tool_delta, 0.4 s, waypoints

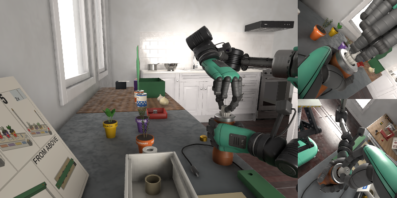R 216 131 531, 1 100 -3, 43 -3 -90, 14, tips 16 32 124, 23 60 125, 6 61 125, -10 43 56, -22 42 51. L 220 192 573, 12 3 99, 99 0 -12, 9, tips 16 -33 122, 21 -62 124, 4 -53 123, -12 -59 122, -27 -63 108. Base. Camera 299, 0 20 98, 100 1 0

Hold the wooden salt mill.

R500500509500500500486t500510497i499495498m500496498r500500500l501499501 L500500500500500500491t500485496i500506498m500500500r500499500l500503500 B500500500
